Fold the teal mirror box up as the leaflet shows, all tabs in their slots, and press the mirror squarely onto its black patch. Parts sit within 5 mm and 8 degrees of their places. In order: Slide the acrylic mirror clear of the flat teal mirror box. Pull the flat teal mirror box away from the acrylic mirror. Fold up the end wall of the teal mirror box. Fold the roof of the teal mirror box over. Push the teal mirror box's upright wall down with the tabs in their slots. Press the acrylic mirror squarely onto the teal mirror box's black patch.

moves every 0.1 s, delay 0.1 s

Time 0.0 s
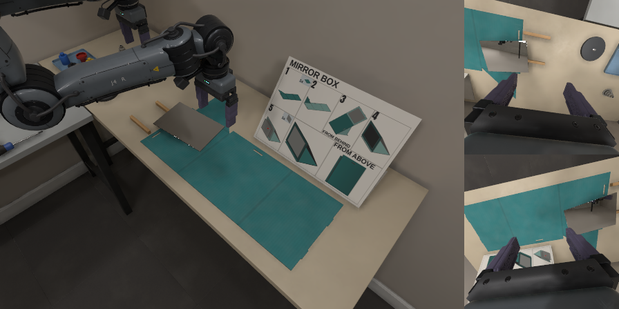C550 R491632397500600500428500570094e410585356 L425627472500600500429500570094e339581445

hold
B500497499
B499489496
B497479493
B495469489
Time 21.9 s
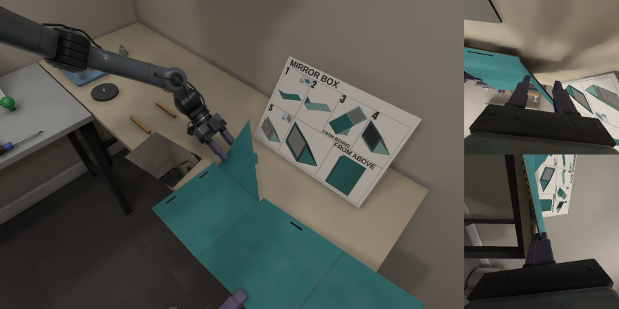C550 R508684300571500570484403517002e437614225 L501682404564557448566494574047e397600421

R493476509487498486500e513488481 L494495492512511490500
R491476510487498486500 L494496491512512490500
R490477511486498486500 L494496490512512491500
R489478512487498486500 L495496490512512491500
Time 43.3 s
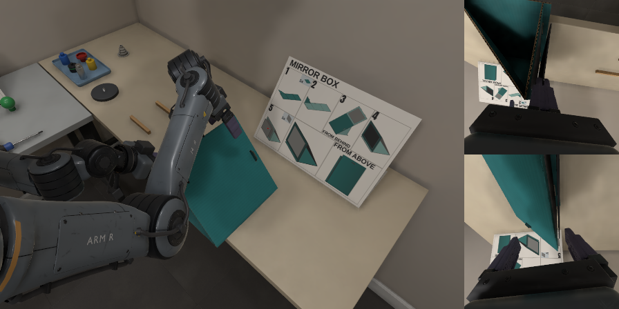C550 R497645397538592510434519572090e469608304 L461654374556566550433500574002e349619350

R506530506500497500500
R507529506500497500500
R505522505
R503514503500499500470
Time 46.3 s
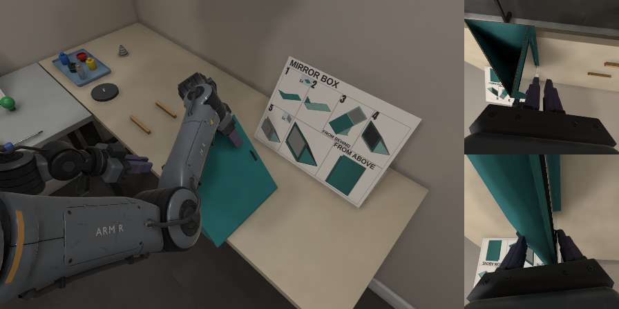C550 R500660400538592512431520569062e474605305 L443655372560566546439501579013e329612355

L486506506500503500500
L494502502
R500502500500500501528
hold
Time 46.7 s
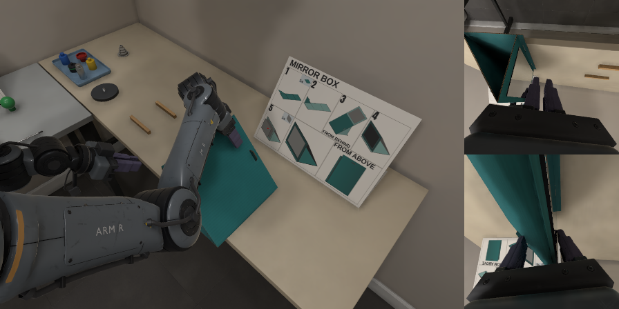C550 R500660400538592512430520569062e474604305 L436658376562566542443501582013e320608365

R500500500
hold
R500500500
hold
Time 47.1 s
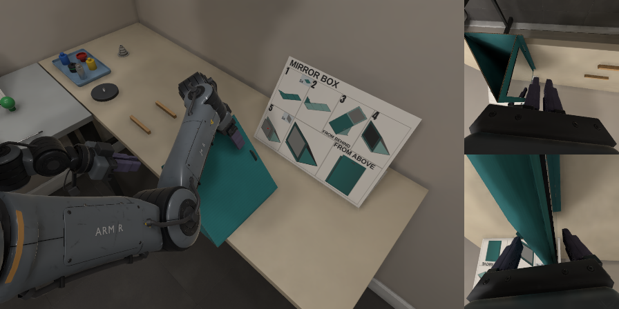C550 R500660400537592512430519569087e474605305 L436658375562566542443501582013e320608365

hold
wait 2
R497492499
R493482497
R487470496
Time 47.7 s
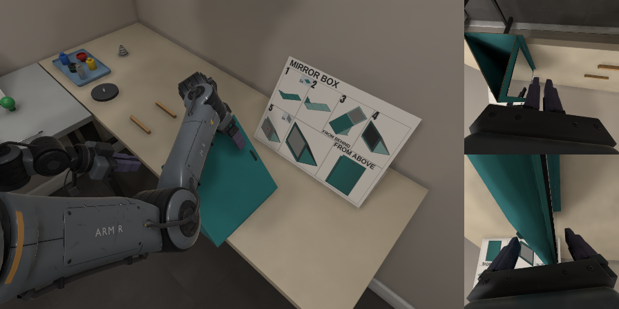C550 R500659399537592512430519569090e474605305 L436658376562566542443501582013e320608365

R484462495
R482458495
R483459495
R487467496
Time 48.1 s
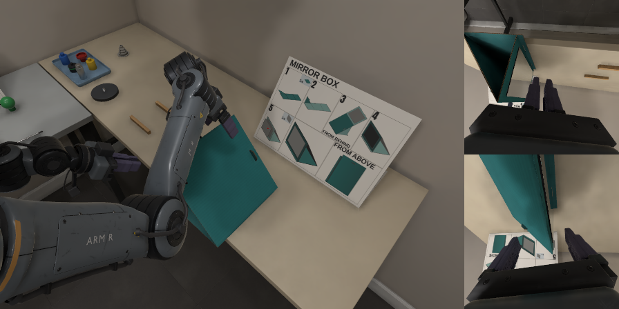C550 R493643397537592512430519569090e467608304 L436658376562566542443501582013e320608365

R491478497
R495489499
hold
R500500500
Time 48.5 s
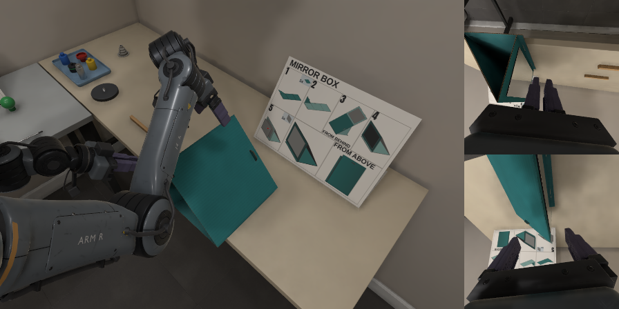C550 R489633396537592512430519569090e463609306 L436658376562566542443501582013e320608365

hold
hold
hold
hold
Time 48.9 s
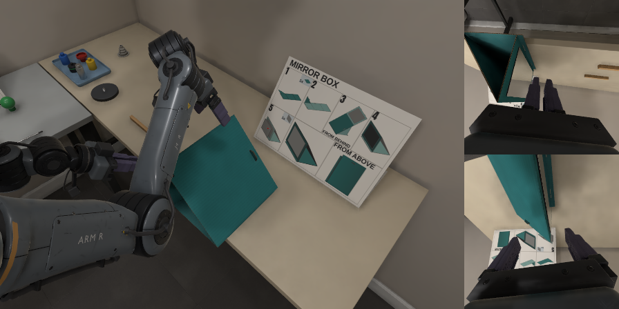C550 R489633396537592512430519569090e463609306 L436658376562566542443501582013e320608365

hold
hold
hold
hold
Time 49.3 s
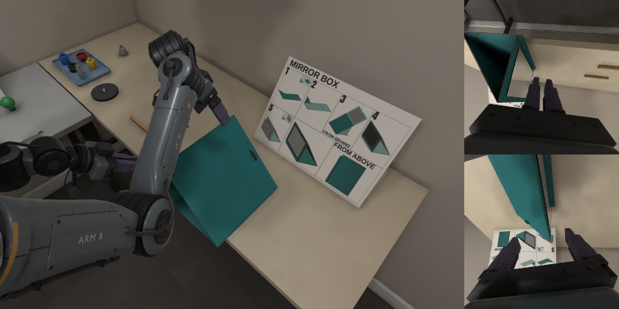C550 R489633396537592512430519569090e463609306 L436658375562566542443501582013e320608365

done
